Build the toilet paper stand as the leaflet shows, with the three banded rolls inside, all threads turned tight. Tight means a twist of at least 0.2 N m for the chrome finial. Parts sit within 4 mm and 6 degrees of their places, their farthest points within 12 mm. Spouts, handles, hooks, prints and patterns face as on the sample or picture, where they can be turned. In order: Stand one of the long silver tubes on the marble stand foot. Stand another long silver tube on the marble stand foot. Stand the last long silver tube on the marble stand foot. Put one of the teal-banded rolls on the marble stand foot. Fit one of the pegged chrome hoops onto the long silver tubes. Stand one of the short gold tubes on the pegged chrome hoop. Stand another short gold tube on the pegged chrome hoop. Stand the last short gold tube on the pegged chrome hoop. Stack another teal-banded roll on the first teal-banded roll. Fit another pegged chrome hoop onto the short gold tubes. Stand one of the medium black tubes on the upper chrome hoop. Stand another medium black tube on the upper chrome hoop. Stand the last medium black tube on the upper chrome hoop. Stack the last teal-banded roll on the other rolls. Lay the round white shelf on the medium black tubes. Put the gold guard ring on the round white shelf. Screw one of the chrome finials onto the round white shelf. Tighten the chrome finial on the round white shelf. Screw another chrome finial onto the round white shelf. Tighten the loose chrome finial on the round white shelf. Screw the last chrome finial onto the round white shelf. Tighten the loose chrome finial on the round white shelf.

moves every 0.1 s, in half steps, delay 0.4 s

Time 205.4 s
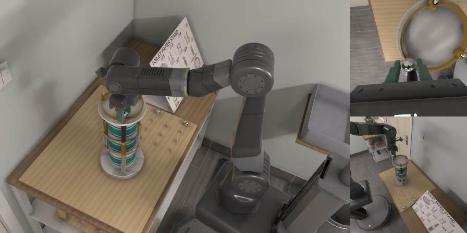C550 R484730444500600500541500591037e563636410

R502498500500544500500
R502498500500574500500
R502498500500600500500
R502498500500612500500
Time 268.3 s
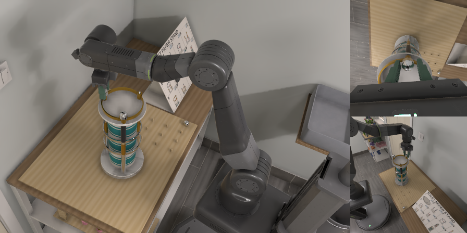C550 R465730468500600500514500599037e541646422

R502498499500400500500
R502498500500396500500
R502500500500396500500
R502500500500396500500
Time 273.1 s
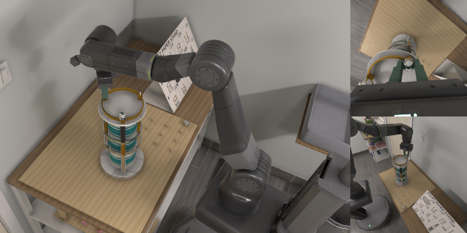C550 R465730468500600500477500597026e542646422

hold
R502498500
hold
R502496500
R502482499
R504462499
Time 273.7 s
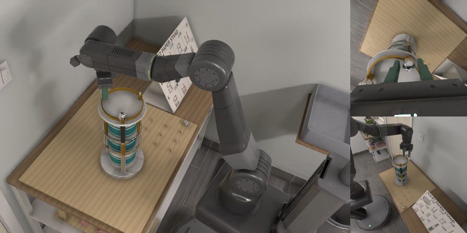C550 R465730468500600500477500597040e542646422

R506436499
R509418504500494500500
R524420512500478500500
R542436520500462500500
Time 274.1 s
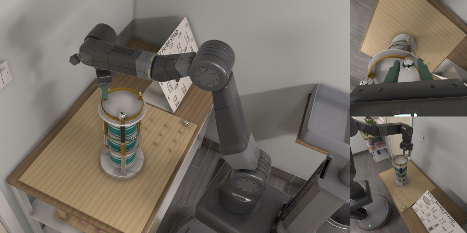C550 R465728468500600500477500597040e542646422

R560470531500446500500
R573506538500436500503
R577534541500432500500
R577548541500430500500
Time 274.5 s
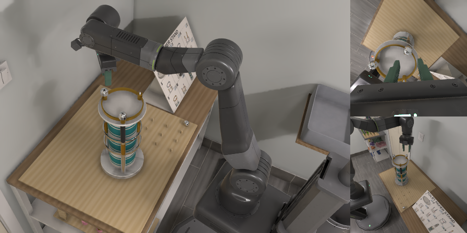C550 R468712470500600500466500594040e546644421

R577554541502428499500
R577556539502428499500
R577556539500428500500
R579556540500428500500
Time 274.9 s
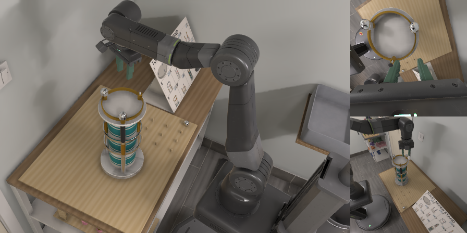C550 R481713477500600500430500572040e555640422

R578556542502428500500
R577556541502430499500
R577556539500430498500
R575556539500428498500
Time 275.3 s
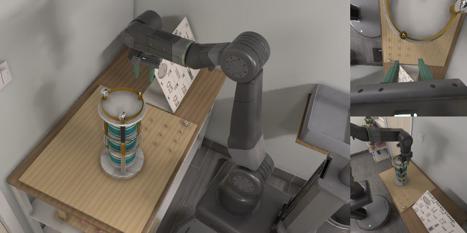C550 R500727488499600500402499519043e561639424

R577556539502428500500
R577556539502428500503
R577556539500428498500
R575558541500430498500
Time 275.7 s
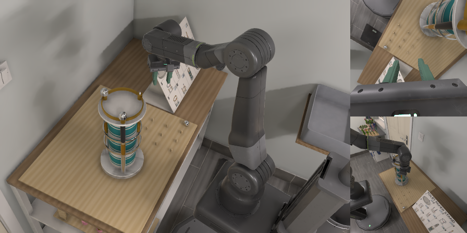C550 R517740497500600500406500465043e564639429

R571564540502432499500
R568572535502436499500
R559580529502444500500
R550588524500454500500
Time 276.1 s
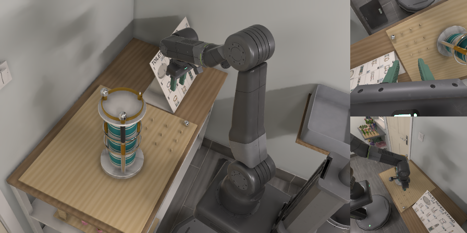C550 R534753506500600499438499422045e566641436

R537596519500466498500
R526600512502476499500
R513602505502486500500
R506602501502494500500
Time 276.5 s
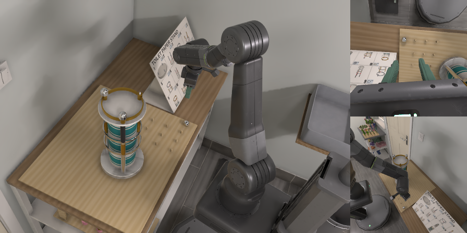C550 R548770513499600500478499402046e566645448

R502600499
R501590496
R501568496500500500500
R500544498
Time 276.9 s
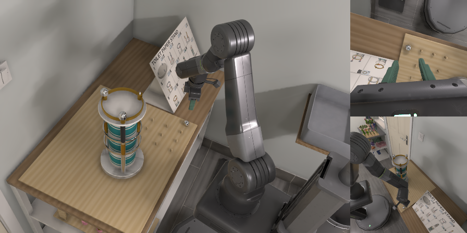C550 R552793516500600500494500400046e561655463

R500520498
hold
hold
hold
